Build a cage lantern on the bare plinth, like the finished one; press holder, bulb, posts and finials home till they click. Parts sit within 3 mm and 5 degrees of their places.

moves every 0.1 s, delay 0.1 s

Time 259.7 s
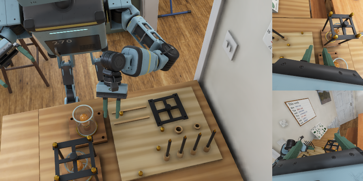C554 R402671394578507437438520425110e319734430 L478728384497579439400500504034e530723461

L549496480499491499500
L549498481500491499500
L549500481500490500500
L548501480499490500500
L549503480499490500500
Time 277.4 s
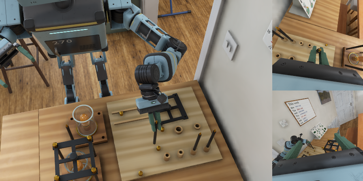C554 R402671394578507437438520425110e319734430 L516733375517578440404500472011e539724469

L450505512501506500500
L449506512500506500500
L450507512500506500500
L451507512500507500500
L451507512500507500500
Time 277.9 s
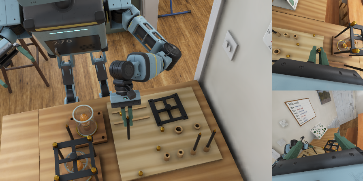C554 R402671394578507437438520425110e319734430 L489736381511579439401500483011e532727463

L453507512500506500500
L457507511500505500500
L466506509500504500500
L476504506501503500500
L488502503
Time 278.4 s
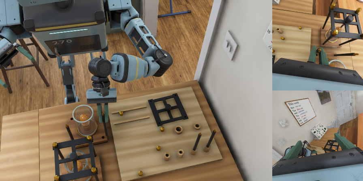C554 R402671394578507437438520425110e319734430 L465739387504578438400500493011e522730457

hold
L500500500
hold
hold
L499507499499500500500
L499513498
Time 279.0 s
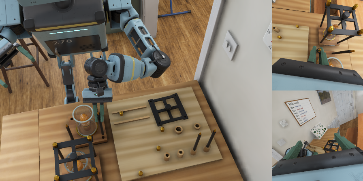C554 R402671394578507437438520425110e319734430 L462740387504579439400500494011e520730456

L499515499
L500512500
L500510500
L500507500
L500504500
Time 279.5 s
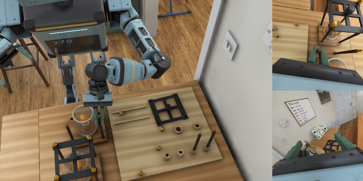C554 R402672394578507437438520425110e319734430 L462746387504578438400500494011e521734457

hold
hold
hold
L500504500
L500509500
L500511500501500500500
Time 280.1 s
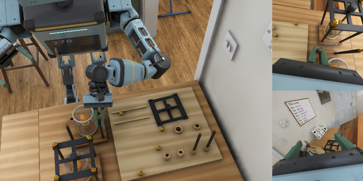C554 R402671394578507437438520425110e319734430 L462749387504578438400500494011e521734457

L500511500502500500500
L500514501503500500500
L500518501
L500518501504500500500
hold
hold
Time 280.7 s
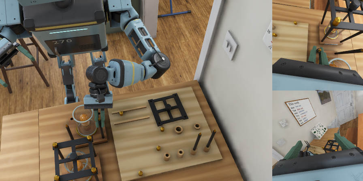C554 R402671395578506437438520425110e319734430 L462750387504578438400500494011e521736458

L500512500503500500500
L500507500502500500500
L500502500501500500500
L500499500
L499498501500501500500
hold
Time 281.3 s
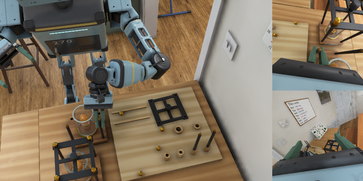C554 R402672394578507437438520425110e319734430 L462750387504578438400500494011e521736458

hold
L499498501500500500517
hold
hold
hold
L501499499
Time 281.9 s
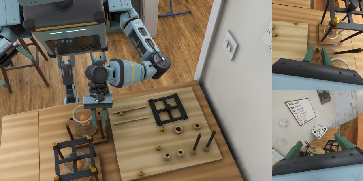C554 R402671394578507437438520425110e319733430 L462749387504578438400500494028e521735458

L501492500
L500483500
L499473500
L502467500
L512468498500498500500
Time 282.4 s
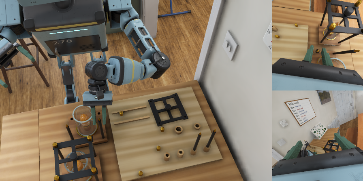C554 R402671394578507437438520425110e319734430 L462743387504578438400500494028e520732456

L525473496500497500506
L539482494500495500500
L549490492500494500500
L552495491500493500500
L552496491500493500500
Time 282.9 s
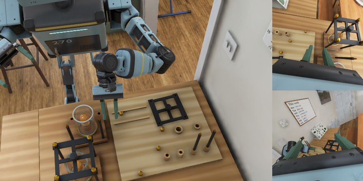C554 R402671394578507437438520425110e319734430 L477730385508578438401500488034e527725458

L551496491500493500500
L552496491500493500500
L552497491499494500500
L552498491499494500500
L552499491500493500500
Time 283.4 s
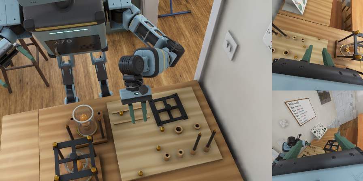C554 R402671394578507437438520425110e319734430 L505728380515578440403500476034e537723467

L552500491500493500500
L552500492500493500500
L552501492500493499500
L552500491499493499500
L551501491499493500500
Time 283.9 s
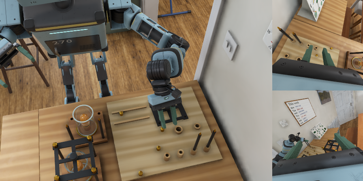C554 R402671394578507437438520425110e319734430 L533729376523579443407500464034e542721472

L550502492500494500500
L546502493500494500500
L537501494500495500500
L525500496499496500500
L512500498
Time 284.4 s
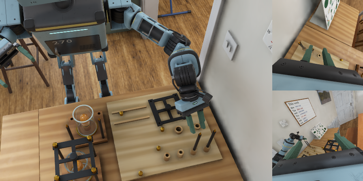C554 R402671394578507437438520425110e319734430 L558729372528579445411500454034e543718472

L504500499
L501500500500500499500
hold
hold
L499509500
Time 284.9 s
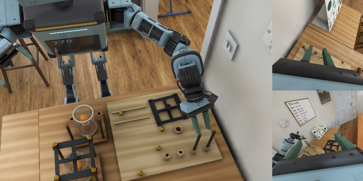C554 R402671394578507437438520425110e319734430 L561730372530578445412500452034e543718472

L500519500
L500526499
L500527499
L500528500
L500527500500500500490
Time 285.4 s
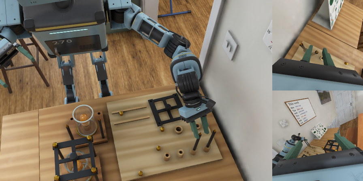C554 R402672394578507437438520425110e319734430 L561739372530578445412500452034e543722474

L500522500
L500516500
L500509500
hold
hold
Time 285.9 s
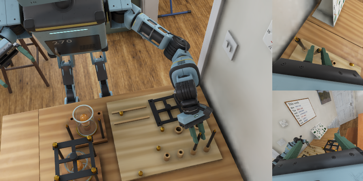C554 R402671394578507437438520425110e319734430 L561749372530578445412500452024e544727476

L500500500500500500476
hold
hold
hold
hold
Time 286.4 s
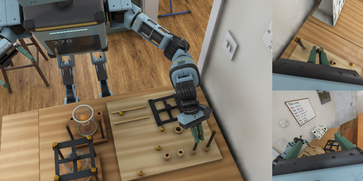C554 R402671394578507437438520425110e319734430 L561749372530578445412500452011e544727476

hold
L500492500
L500482500
L500473500
L498469501
L490467503501502500500
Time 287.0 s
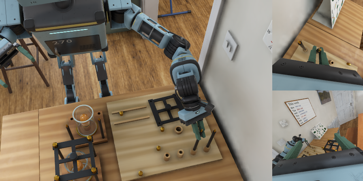C554 R402671394578507437438520425110e319734430 L561741372530578445412500452011e544724475

L480469506500505500500
L466475510500507500500
L455480513500509500500
L449483514500510500500
L448484515500510500500
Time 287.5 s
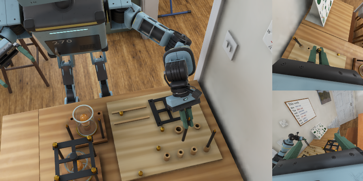C554 R402671394578507437438520425110e319734430 L545727376524578442407500462011e544720475

L448485515501510501500
L448485515501511501500
L448484515501511500500
L448484515500510500500
L448484515500510500500e492492489
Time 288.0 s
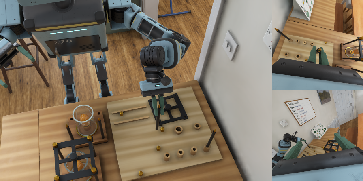C554 R402671394578507437438520425110e319734430 L517718384512578439402501481011e543719473

L449486515500510500500
L448486515500511500500
L448486515501511500500
L448485515500510501500e486486485
L448487515500510501500e487481487
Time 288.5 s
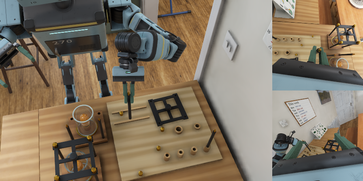C554 R402671394578507437438520425110e319734430 L490710391501578438400501500011e537715466

L448487516500511500500e485478487
L448487516500511500500e483476487
L448488516500510500500
L448489516501510500500e478482485
L447492516500512500500e477479487
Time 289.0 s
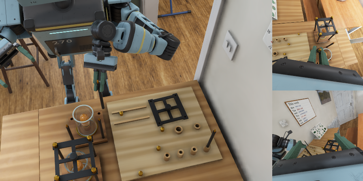C554 R402672394578507437438520425110e319734430 L462704399489578439402500518011e528704458

L447495516500513500500e478484488
L448503516500515501500
L450513515500515501500
L457525513500511500500
L464536511
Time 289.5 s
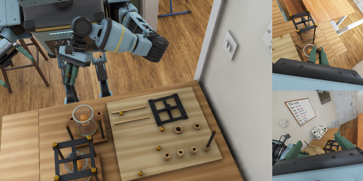C554 R402671394578507437438520425110e319734430 L434705407474578443409500542011e516699451

L473543508
L481548506
L489550503
L494549502
L498539501
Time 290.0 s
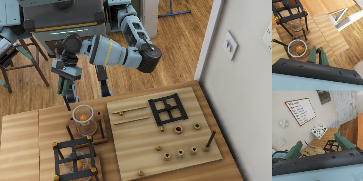C554 R402671394578507437438520425110e319734430 L422730410473578444410500544011e509711447

L499527501
L500513500500501500500
L500505500
hold
hold
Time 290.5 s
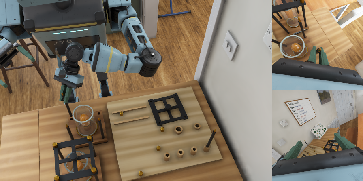C554 R402671394578507437438520425110e319734430 L422740411472578444410500545011e511719448

hold
L500506499
L499512498
L499514498501500500500
L500511499
L500509500
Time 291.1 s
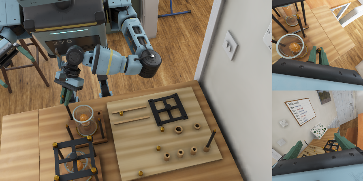C554 R402672394578507437438520425110e319734430 L422745410473579445410500545011e510722448

L500508500
hold
hold
hold
L500504500
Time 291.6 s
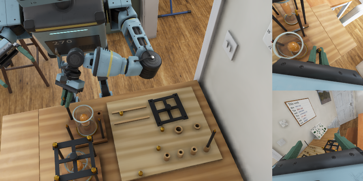C554 R402672394578507437438520425110e319734430 L422747410473579445410500545011e511724449

L500509500
L500511501
L500511501502500499500
L500514501
L500518501504500498500
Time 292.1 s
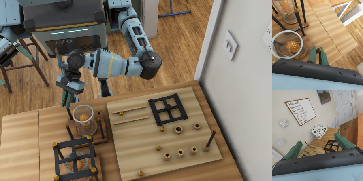C554 R402671395578507437438520425110e319734430 L422750410473578444410500544011e511725449

L500518501
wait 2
L500512501503500499500
L500506501502500499500e500498500
L500502500501500499500
L500498500501500500500
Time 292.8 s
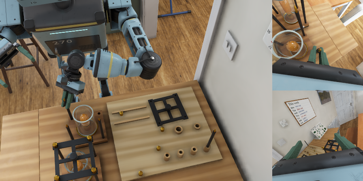C554 R402672394578507437438520425110e319734430 L422750410473578444410500544011e511725449

hold
hold
L500500500500500500500
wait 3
L500500500500500500517
hold
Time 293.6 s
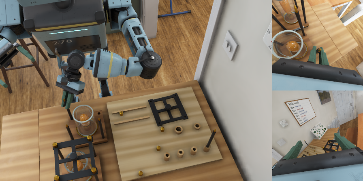C554 R402671394578507437438520425110e319734430 L422750410473578444410500544011e511725449

hold
hold
L500500500
L500492501
L500482501
L500473500
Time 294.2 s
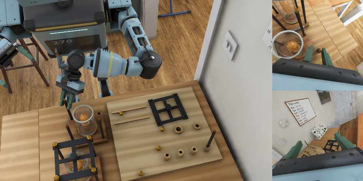C554 R402671394578507437438520425110e319734430 L422749410473578444410500544028e511724449

L501467500
L510468498500498500500
L522473494500496500506
L537482490500493500500
L549490488500490500500
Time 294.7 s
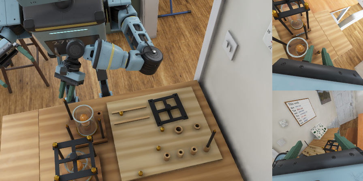C554 R402671394578507437438520425110e319734430 L426733409474578443409500542034e513716449

L555496486500489500500
L556497486500489500500
L555497486500489500500e533497523
L555497486500489500500
L556497486500489500500
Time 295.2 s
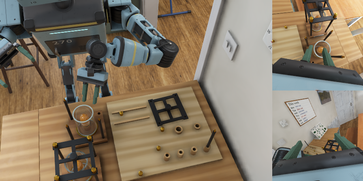C554 R402671394578507437438520425110e319734430 L454730402485578440403500523034e530715459

L556497486500489500500
L555498486500489499500
L555499486500489499500
L555499487500490500500
L556498487499489500500
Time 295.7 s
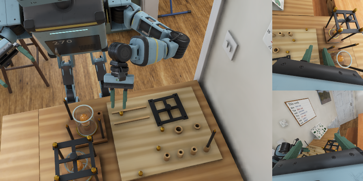C554 R402671394578507437438520425110e319734430 L484728395498578438400501503034e543715472

L556499486499489500500e513497518
L556500486500489500500e511496516
L555500486500489500500e509497514
L555500487500489500500
L555500487499489500500
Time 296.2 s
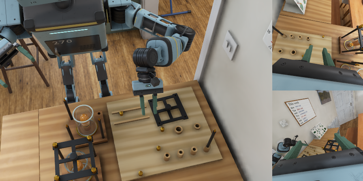C554 R402671394578507437438520425110e319734430 L515728388510578439401500484034e549714481

L556500487499489500500
L556501487500489500500
L556501487500489499500
L555500487499489499500
L555500487499489500500
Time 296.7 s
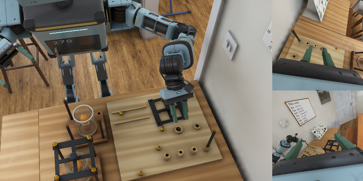C554 R402671394578507437438520425110e319734430 L545729382522578442407500464034e551714483

L554501487499489500500
L552501487499490499500
L542501490500492499500
L530500493500494500500
L516499496499496500500
